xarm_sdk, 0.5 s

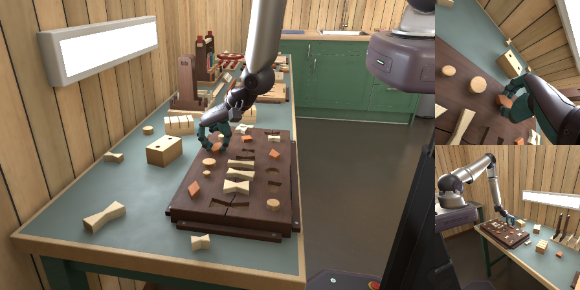R 508 9 55, -3 -24 -97, 99 -13 0, 24, tips 14 27 124, 24 66 125, 6 67 125, -10 43 56, -22 42 51. Base. Camera 354 763 429, 18 -88 -43, -98 -19 -1
arm.set_servo_cartesian([507.8, 8.9, 55.3, 179.8, 13.8, 82.5])
arm.set_gripper_position(216)
arm.move_thumb(14.4, 27.5, 123.8)
arm.move_index(23.8, 66.5, 125.3)
arm.move_middle(6.0, 67.2, 125.2)
arm.move_ring(-10.0, 43.3, 55.7)
arm.move_little(-21.8, 42.0, 51.1)
base.move(0.0, 0.0, 0.0)

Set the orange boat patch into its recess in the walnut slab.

arm.set_servo_cartesian([508.3, 8.3, 56.1, 179.8, 13.9, 82.5])
arm.set_gripper_position(305)
arm.move_thumb(14.3, 22.7, 123.8)
arm.move_index(23.8, 71.4, 125.3)
arm.move_middle(6.0, 71.4, 125.4)
arm.move_ring(-10.0, 41.7, 59.8)
arm.move_little(-21.9, 41.4, 54.7)
base.move(0.0, 0.1, 0.0)
